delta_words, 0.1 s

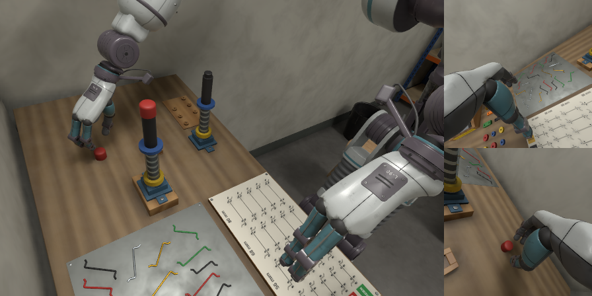R -294 579 609, -12 99 6, -49 0 -87, 43, tips 21 26 153, 34 90 155, 9 90 155. L 203 389 220, 0 100 0, 84 0 55, 119, tips 21 13 152, 30 -130 154, 6 -130 154. Base. Camera 644, 8 69 72, 99 -11 0

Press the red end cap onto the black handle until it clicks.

R down 1 near 1 close 1t500500500 L right 0 B500500500
